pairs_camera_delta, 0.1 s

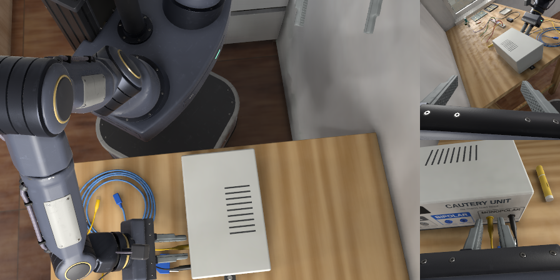R -61 217 842, 76 11 64, 9 95 -28, 24. L 209 -199 708, -13 96 25, -82 -24 52, 110. Camera 922, 0 -28 -96

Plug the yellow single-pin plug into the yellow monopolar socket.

R: position x=-1 y=+0 z=-1 rotation rx=+0.0 ry=+0.0 rz=-0.1 | L: position x=+0 y=+0 z=+0 rotation rx=-0.1 ry=+0.0 rz=-0.1
